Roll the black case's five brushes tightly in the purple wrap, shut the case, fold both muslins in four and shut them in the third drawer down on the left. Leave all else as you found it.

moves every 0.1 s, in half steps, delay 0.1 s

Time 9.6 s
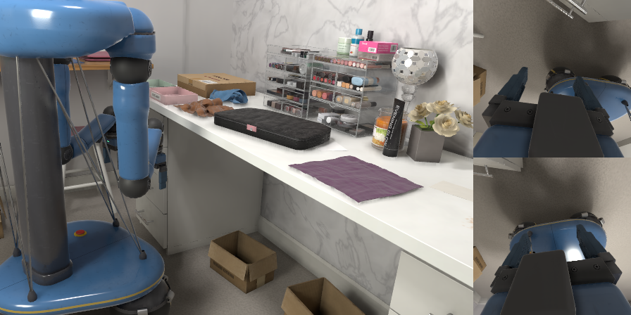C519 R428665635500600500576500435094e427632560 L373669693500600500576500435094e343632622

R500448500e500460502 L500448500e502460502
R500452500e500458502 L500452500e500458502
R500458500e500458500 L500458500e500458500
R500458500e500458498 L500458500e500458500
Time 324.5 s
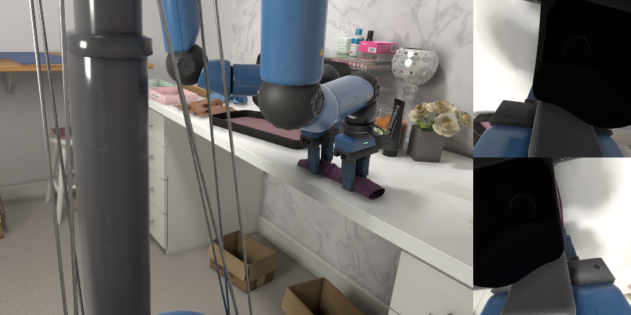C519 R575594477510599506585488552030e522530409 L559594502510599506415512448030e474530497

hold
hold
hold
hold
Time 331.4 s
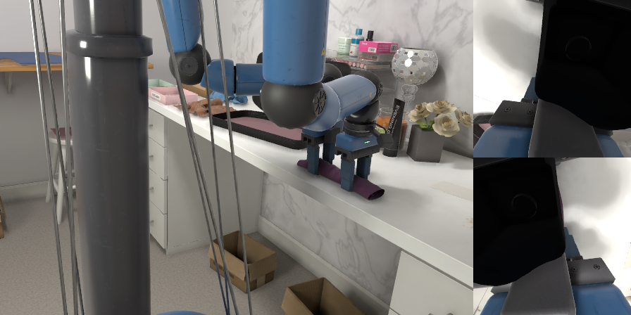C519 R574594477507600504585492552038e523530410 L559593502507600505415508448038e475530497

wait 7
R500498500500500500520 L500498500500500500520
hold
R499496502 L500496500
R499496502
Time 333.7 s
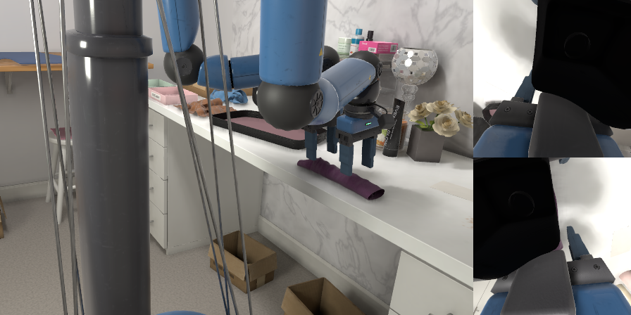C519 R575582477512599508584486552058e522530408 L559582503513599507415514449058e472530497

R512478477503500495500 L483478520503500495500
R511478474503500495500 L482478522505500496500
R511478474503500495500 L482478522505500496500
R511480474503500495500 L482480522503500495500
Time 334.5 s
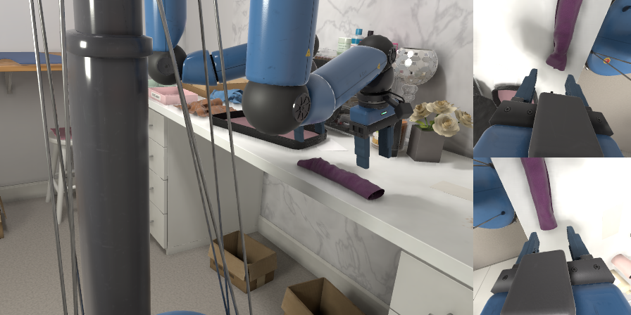C519 R580573466520597513583476551058e516531401 L552573512521597512417524449058e462531496

R506488485 L490488513
hold
R500500500
hold
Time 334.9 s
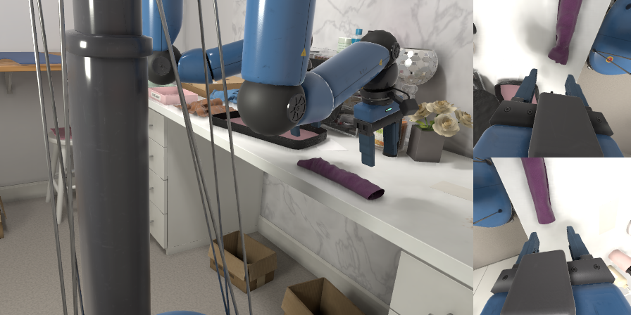C519 R581571463522597513582474551058e514530399 L550571514522597513417526450058e459531496

hold
B500502500
B500507500
B500512500
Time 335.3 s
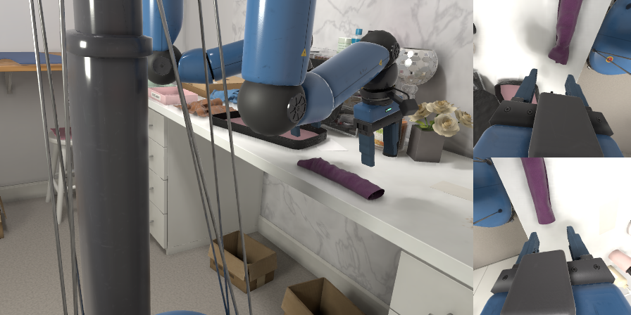C519 R581571464522597513582475551058e514530399 L550571515522597513417526450058e459531496

B500517500
B500522500
B500526500
B500530500
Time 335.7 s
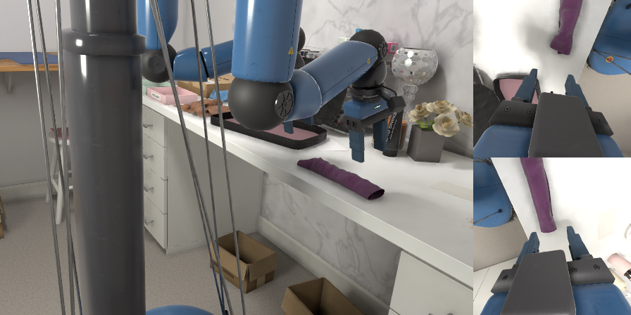C519 R577571471522597513582475551058e511530406 L545571522522597513417526450058e456531502

B500534501
B500538501
B500542500
B500545500
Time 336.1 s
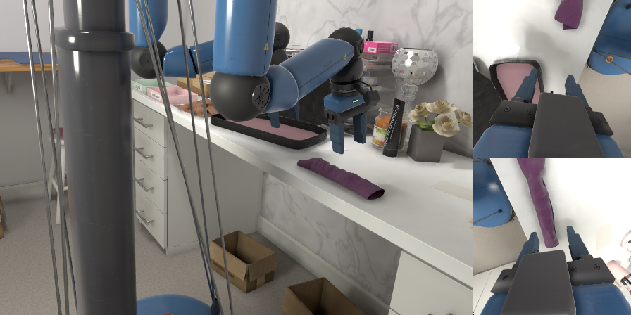C519 R569571485522597513582475551058e503530419 L537571536522597513418526450058e448531515

B500548500
B500551501
B500555500
B499556500
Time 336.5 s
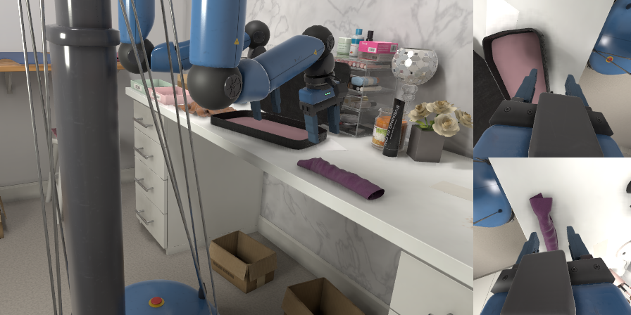C519 R557571504522597513582475551058e492530437 L526571555522597513418526450058e437531534

B499558500
B500560501
B500561501
B500562501
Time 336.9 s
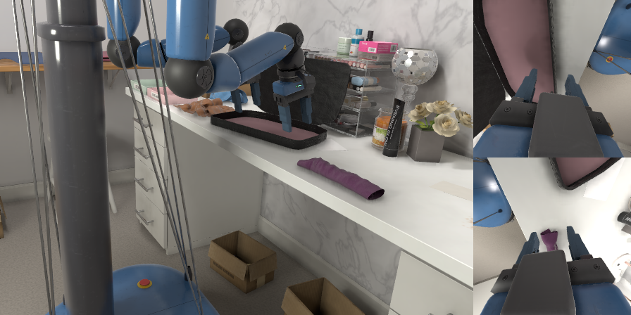C519 R543571526522597513582474551058e479530459 L512571577522597513418526449058e423531556

B500562500
B500562500
B500561500
B500561501
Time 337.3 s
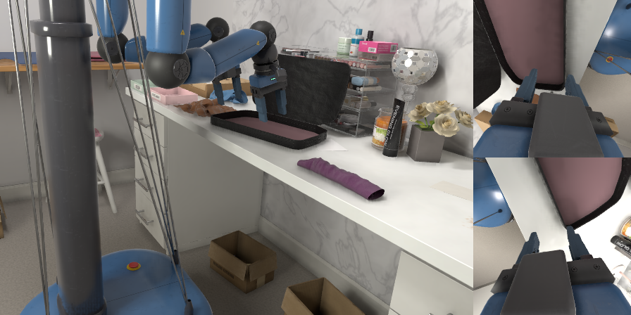C519 R529571551522597513582475551058e464530483 L498571601522597513418526449058e409531580

B500560501
B500559500
B500557500
B499555501
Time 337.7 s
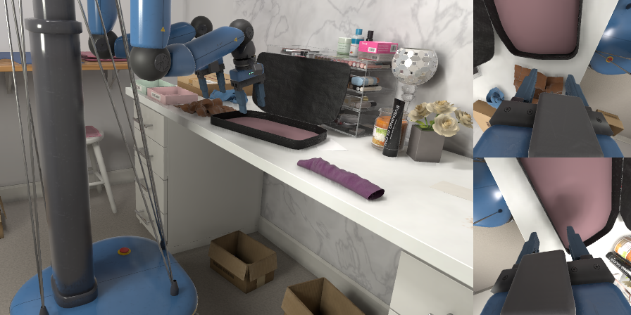C519 R515571574522597513582475551058e451530506 L484571624522597513418526449058e395531603

B499552501
B500549500
B500546500
B500543500
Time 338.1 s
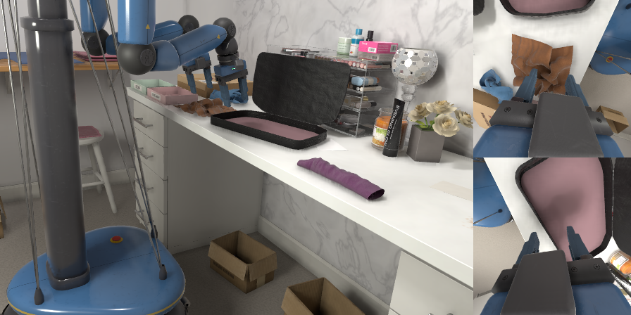C519 R503571593522597513582474551058e438530526 L471571644522597513418526449058e383531623

B500540500
B500536500
B500531501
B500527501
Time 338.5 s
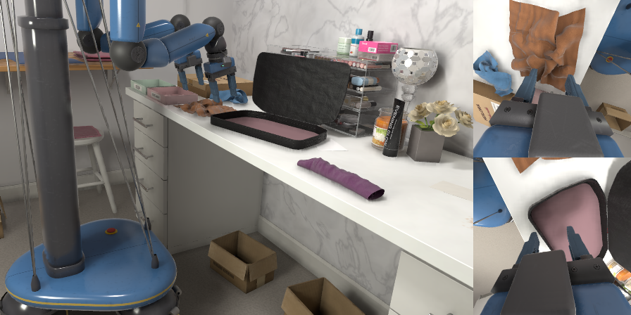C519 R494571608522597513582475551058e429530542 L462571659522597513418526449058e373531638

B500522500
B500518500
B500513500
B500509500
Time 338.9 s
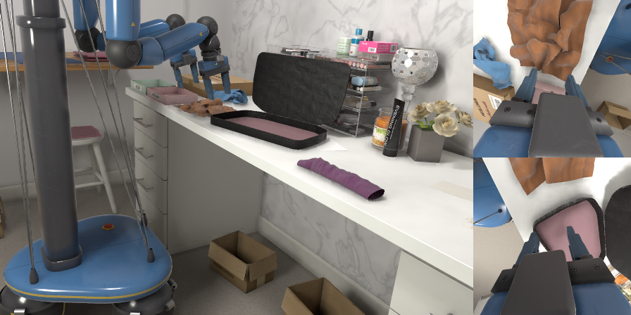C519 R489571616522597513582475551058e424530551 L458571667522597513418526449058e368531647

hold
hold
hold
hold
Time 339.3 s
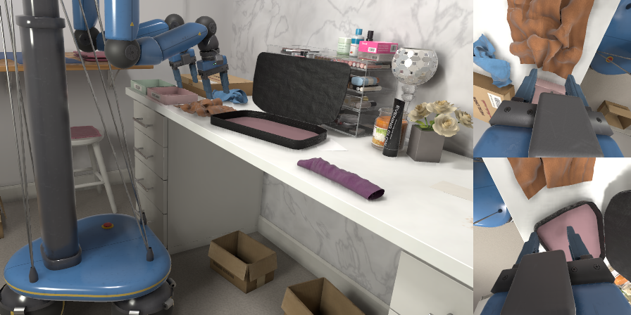C519 R489571617522597513582475551058e422530553 L457571668522597513418526449058e367531649

hold
hold
R530474497502494497486
R562448493506490494500
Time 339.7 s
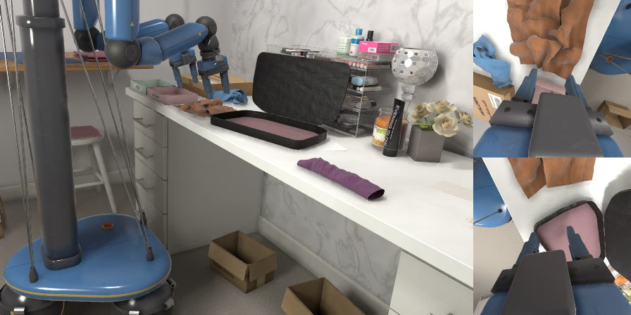C519 R489570617522597513581474552058e422530553 L457571668522597513418526449058e367531649

R575440492507488492500
R575442492507488492500
R573442491505488491500
R572440493505488491500
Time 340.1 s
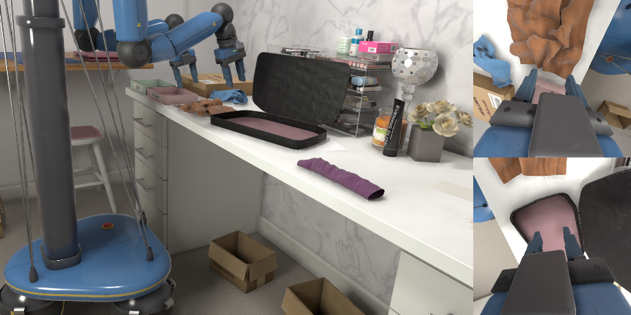C519 R506557616525594521575467558044e429531559 L457571668522597513418526449058e367531649

R572440493507488492500
R572440493507488492500
R572440493505488491500
R572442493505490491500
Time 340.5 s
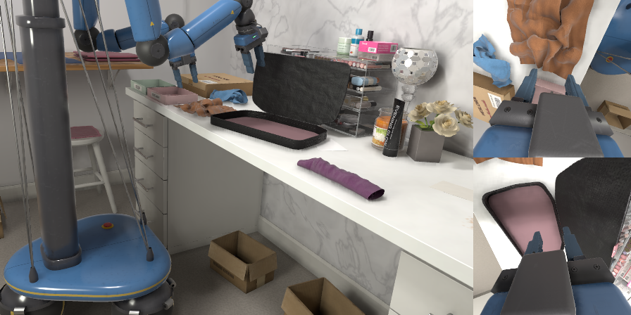C519 R522544614529592528567460563044e441529565 L457571668522597513418526449058e367531649

R572442493507490492500
R572442493506488494496
R580458499498492499500
R589476507492498505500
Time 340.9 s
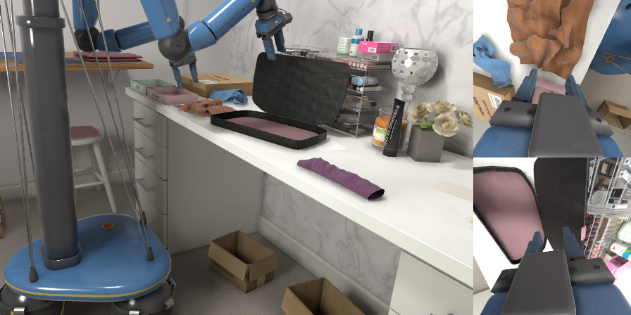C519 R539531612530589534559455566044e457525569 L457571668522597513418526449058e367531649

R594484510489500510500
R594484510489502510500
R593482509488502509500
R585482507489500507500
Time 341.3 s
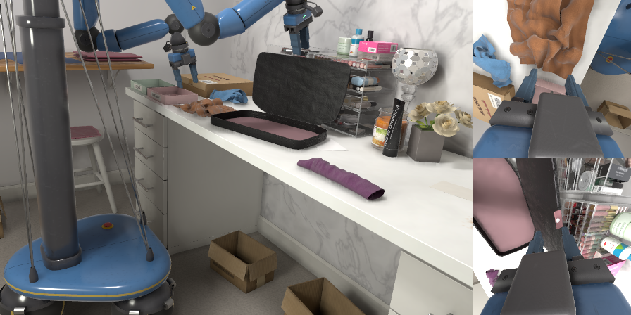C519 R559528615523593527562464570040e477513575 L457571668522597513418526449058e367531649

R552488503493500503500
hold
R497500501500502500500
hold
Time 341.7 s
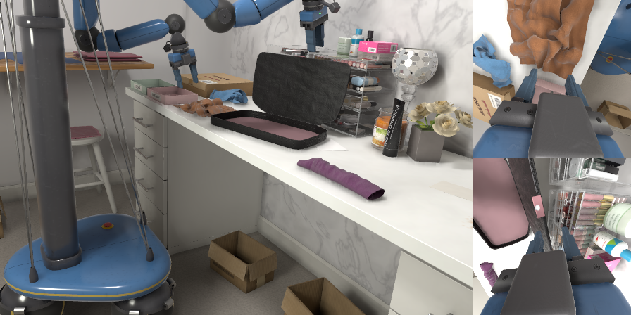C519 R569526615521595523563469571040e488503578 L457571668522597513418526449058e367531649

hold
R501514498
R499526497
R498528496
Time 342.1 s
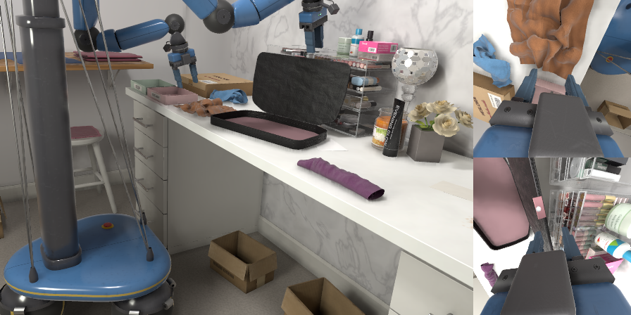C519 R569528615520595523564469571040e488504578 L457571668522597513418526449058e367531649

R499526497
R498526496
R498526496
R497526498
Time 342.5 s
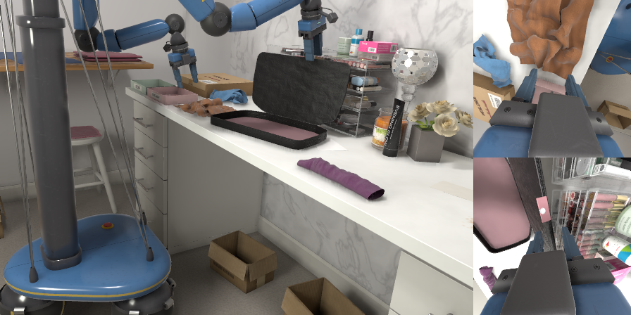C519 R568534614521595523564469571040e486506577 L457571668522597513418526449058e367531649

R498524499
R498516499
hold
hold
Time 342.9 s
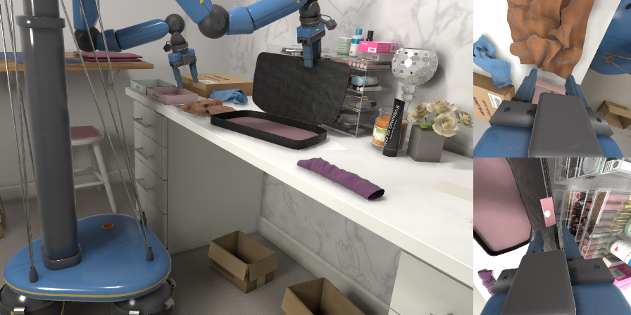C519 R568538614520595523564469571040e484508577 L457571668522597513418526449058e367531649

hold
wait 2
R492498490502500497496
R484496481505500496500
R480496476505500496500
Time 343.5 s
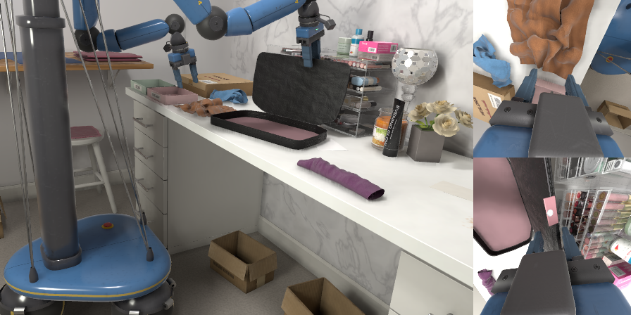C519 R567538613522595524563468570040e483509576 L457571668522597513418526449058e367531649

R478494475505500496500
R478496475504500498500
R481498477505500496500
R480500479505500496500
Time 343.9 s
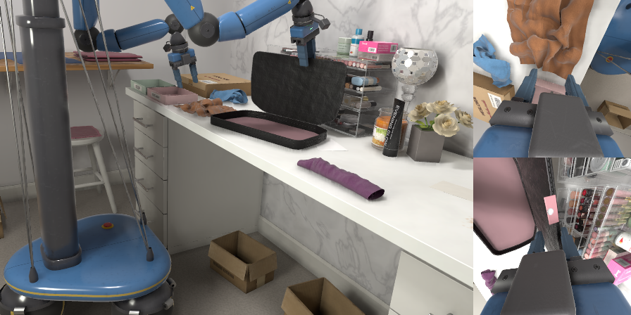C519 R562537607525593527562463569036e478514572 L457571668522597513418526449058e367531649

R479502478505500496500
R479502478505498496500
R481504477505498496500
R481504477506500494500
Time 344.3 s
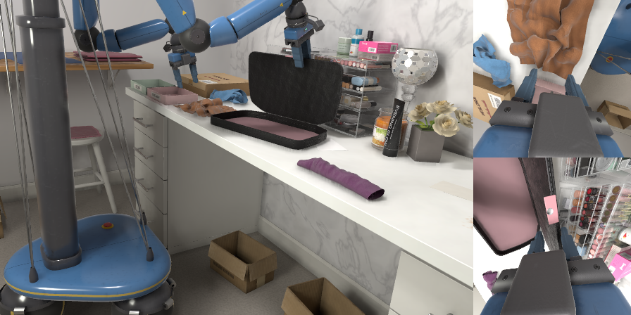C519 R557537602528591531560458568036e472518568 L457571668522597513418526449058e367531649

R480504479506500494500
R479506478505500496500
R479508478505500496500
R480508479506500494500
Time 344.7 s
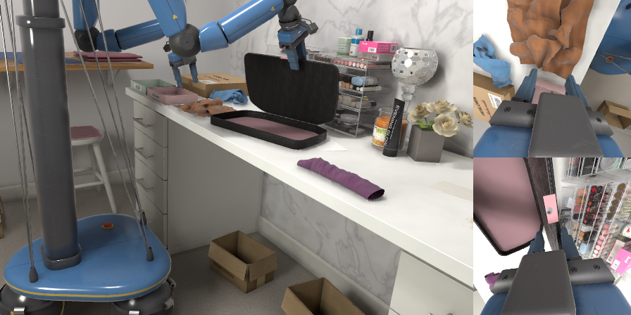C519 R553539597531588535558453566036e465522564 L457571668522597513418526449058e367531649

R483508478506500494500
R480510479507500497500
R480510479505500496500
R482512480505500496500
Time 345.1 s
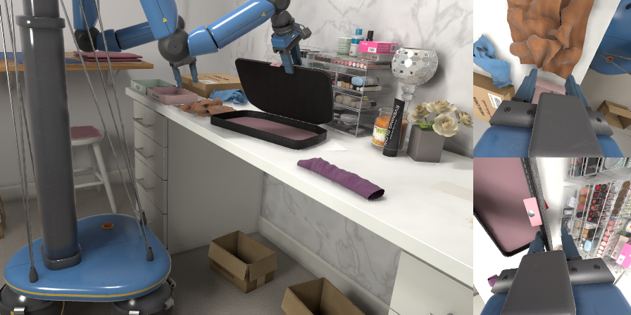C519 R549541593535585539557448564036e458525561 L457571668522597513418526449058e367531649

R482514480505500496500
R482514480505500496500
R484514481505500496500
R484516481505500496500
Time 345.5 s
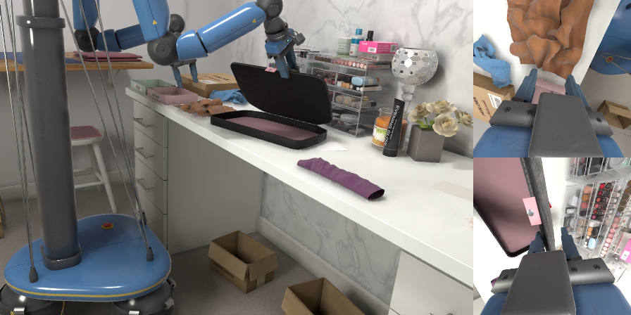C519 R545544588537583542555444562036e451527559 L457571668522597513418526449058e367531649

R482516480505500496500
R483516482505500496500
R484518483503500495500
R484520483502500497500
